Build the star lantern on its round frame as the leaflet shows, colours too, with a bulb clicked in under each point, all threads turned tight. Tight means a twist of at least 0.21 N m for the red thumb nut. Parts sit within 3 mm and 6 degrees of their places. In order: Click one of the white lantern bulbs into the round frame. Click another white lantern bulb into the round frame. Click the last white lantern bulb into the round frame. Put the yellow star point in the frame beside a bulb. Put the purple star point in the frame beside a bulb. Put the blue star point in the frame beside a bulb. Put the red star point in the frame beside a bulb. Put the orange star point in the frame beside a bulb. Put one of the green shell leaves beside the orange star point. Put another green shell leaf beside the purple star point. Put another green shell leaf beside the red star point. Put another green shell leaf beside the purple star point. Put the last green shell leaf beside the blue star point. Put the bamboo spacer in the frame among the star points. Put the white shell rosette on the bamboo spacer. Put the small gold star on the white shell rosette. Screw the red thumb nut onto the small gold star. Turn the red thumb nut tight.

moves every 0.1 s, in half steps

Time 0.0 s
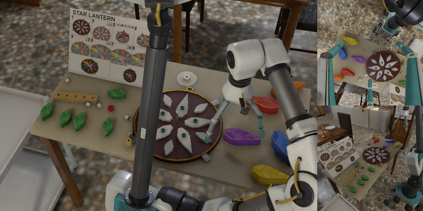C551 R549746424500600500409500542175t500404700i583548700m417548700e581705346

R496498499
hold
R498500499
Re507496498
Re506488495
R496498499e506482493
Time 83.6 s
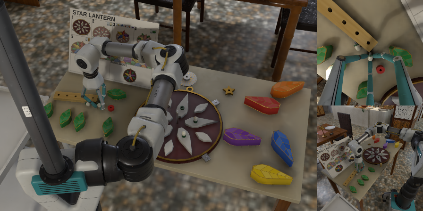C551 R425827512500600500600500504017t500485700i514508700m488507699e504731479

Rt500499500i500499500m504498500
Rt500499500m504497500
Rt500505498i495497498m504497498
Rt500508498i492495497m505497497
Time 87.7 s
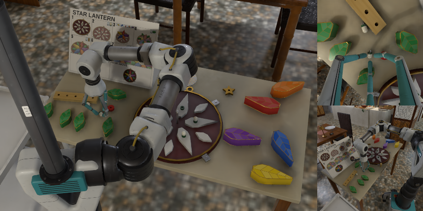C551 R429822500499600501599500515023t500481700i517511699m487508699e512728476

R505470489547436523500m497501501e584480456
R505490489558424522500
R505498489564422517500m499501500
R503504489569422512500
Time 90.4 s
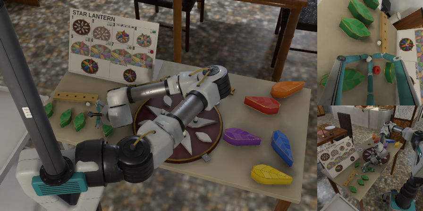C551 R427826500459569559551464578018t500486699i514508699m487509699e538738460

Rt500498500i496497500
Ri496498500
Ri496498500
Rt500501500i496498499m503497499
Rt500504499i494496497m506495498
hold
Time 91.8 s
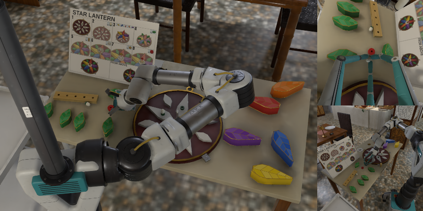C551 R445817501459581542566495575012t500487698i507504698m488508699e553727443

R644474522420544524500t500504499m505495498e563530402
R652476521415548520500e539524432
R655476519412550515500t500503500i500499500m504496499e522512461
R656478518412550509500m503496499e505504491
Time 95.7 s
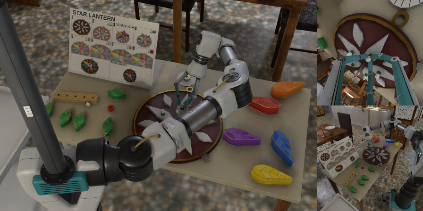C551 R517820505466586462592523469011t500486699i507503698m488508699e552732446

hold
hold
Rt500502500i500499500m501498500
Rt500499500i501500500m501500500
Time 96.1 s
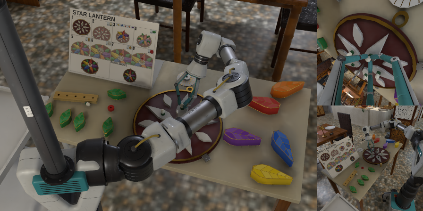C551 R517820505466586462592523469011t500486699i507503698m488508699e552732446

Ri501501500m499500500
Rt500498500i502501500m499501500
Rt500498500i502502500m498501500
Rt500497500i503502500m497501500
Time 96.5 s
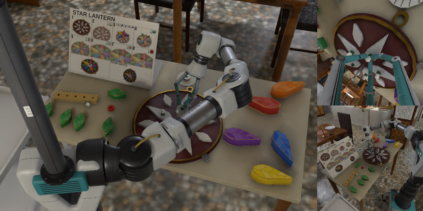C551 R517820505466586462592523469016t500483699i509505698m486509699e552732446

Rt500497500i507504501m497501500
Ri507504501
hold
Ri503502500
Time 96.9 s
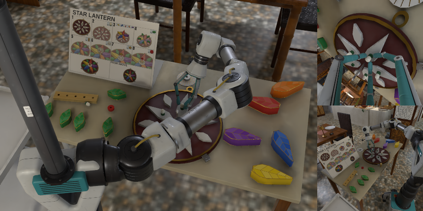C551 R517820505466586462592523469025t500481699i516509699m484510699e552732446

R495490494506500495500m499500500
R493480489517500486500i501501500
R489466486526500476500t500505500i497498500m504498500
R488454486532500470500m504498500e539476439
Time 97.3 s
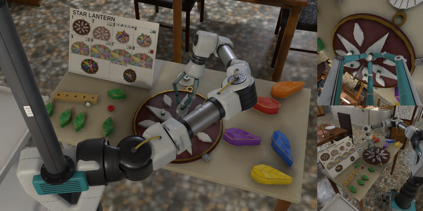C551 R516817504473592470594518471022t500484699i515509699m485509699e555729442

R488456486535500469500t500505500i497498500m504498500e534476443
R487470488535500469500t500505500i497498500m504497500e530486448
R487482488535500469500t500505500i497498500
R486498485535500469500t500505500i497498500m504498500
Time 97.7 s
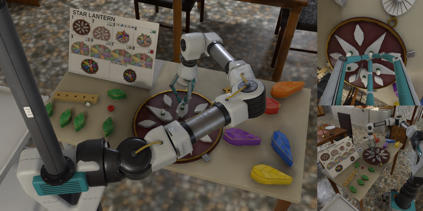C551 R516813503491599489596506473010t500490699i512506699m490506699e560726433

R486502490528500475500t500505500i497499500m504498500
R490502493519500485500t500505500i497499500m504498500
R495498494t500505500i497498500m504498500
Ri497498500m504498500
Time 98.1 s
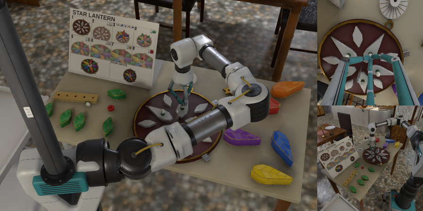C551 R515814503500600500596500474001t500496700i508505699m494504700e562725429

Ri497498501m504497500
Ri496498501
Ri495497500
Rt500504499i496498498m505496498
R499498498t500507498i494496497m508495497
R499504498
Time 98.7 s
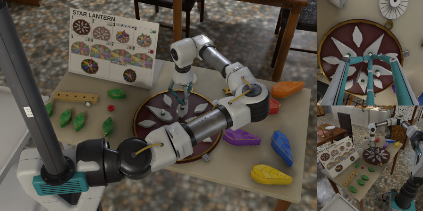C551 R515814503500600500596500474000t500496700i506503700m495504701e562725429

R499510498
R499518498
R497522497
R499530498t500509497i490494496m511492495
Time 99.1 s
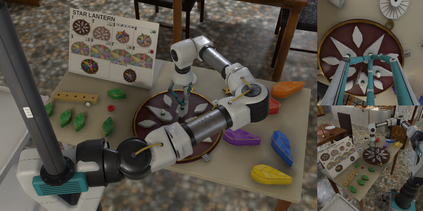C551 R515815503500600501597501474000t500496700i506504700m495504701e562726429

R501536498
Rt500508497
hold
R503532497
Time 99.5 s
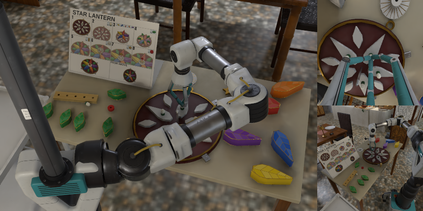C551 R515816503500600501597500474001t500497699i507506700m494506700e562726430

hold
hold
R497486497t500506498i491493496m510492496
R482446499498496499500t500495499i500499498m500497498
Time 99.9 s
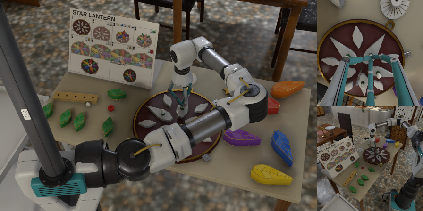C551 R515816503500600501597500474001t500497699i507505700m494506700e562726429

R442434506496486499500t500483500i510505499m489504499e481472528
R397442511494476500500t500480500i515508500m484508500e457462566
R360474514490468499500t500486501i512507501e433460599
R343498522488466498500i506503501
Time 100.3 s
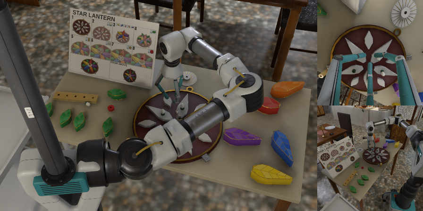C551 R502808505500600497599499484033t500477699i519511699m480511699e556721438

R339510522487464500500
R337514522489464503500
R337516520488462505500e391500605
R339516521488462505500
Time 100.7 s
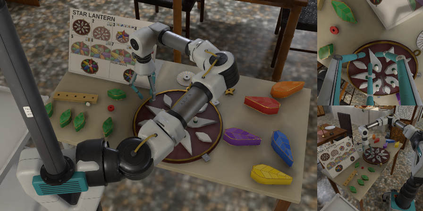C551 R476810509501599490600499505036t500476700i521512700m479512699e539718458

R339514521488462505500
R339516521488462505500
R339516521488464505500
R339516522488464507500e356528568
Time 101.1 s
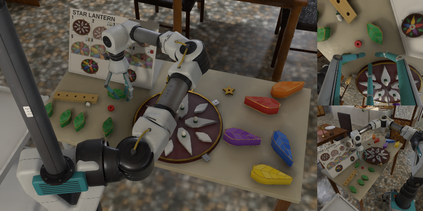C551 R450813513502598483596503527036t500476700i521512700m479512699e518721473

R339516522489464507500
R339516521489464507500
R344516518489466507500
R357514518489468507500
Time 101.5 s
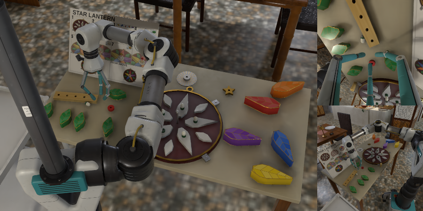C551 R423816516503597476589509545036t500476700i521512700m479512699e492726482

R387510514491474508500
R420506507496482505500
R457502504499490504500
hold
